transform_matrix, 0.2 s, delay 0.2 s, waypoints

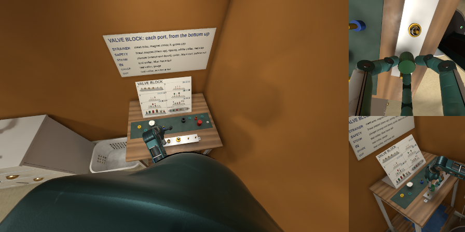R 336 221 80, -1 -1 -100, -98 -22 1, 34, tips 0 -26 152, 23 13 152, -21 12 152. Base. Head 20 57. Camera 95 23 844, 51 18 -84, 34 -94 0
matrix: 0.219 -0.976 -0.011 0.336 -0.976 -0.219 -0.010 0.221 0.008 0.013 -1.000 0.080; gripper: 0.034; thumb: 0.000 -0.026 0.152; index: 0.023 0.013 0.152; middle: -0.021 0.012 0.152
base: 0.000 0.000 0.000
head: 0.343 0.995

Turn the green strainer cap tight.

matrix: 0.347 -0.938 -0.005 0.336 -0.938 -0.347 -0.008 0.221 0.005 0.008 -1.000 0.080; gripper: 0.015; thumb: 0.000 -0.011 0.146; index: 0.005 0.003 0.143; middle: -0.003 0.001 0.143
head: 0.340 0.995
